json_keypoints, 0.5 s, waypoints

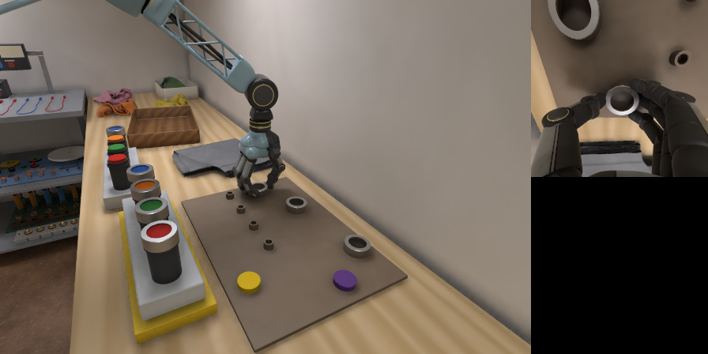R 664 -456 838, 0 0 -100, -52 85 0, 52, tips 0 -34 175, 30 25 176, 0 41 178, -30 28 177. Camera -123 -554 1279, 88 9 -46, 11 -99 2
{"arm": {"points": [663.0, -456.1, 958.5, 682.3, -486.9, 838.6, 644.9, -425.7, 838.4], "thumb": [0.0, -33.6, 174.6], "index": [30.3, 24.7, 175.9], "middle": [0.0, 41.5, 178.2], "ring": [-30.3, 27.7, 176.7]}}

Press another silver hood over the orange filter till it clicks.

{"arm": {"points": [672.2, -392.9, 1023.4, 687.8, -417.7, 903.6, 658.0, -368.9, 903.3], "thumb": [0.0, -1.5, 162.7], "index": [30.3, 15.4, 172.9], "middle": [0.0, 12.0, 171.8], "ring": [-30.3, 13.7, 172.6]}}
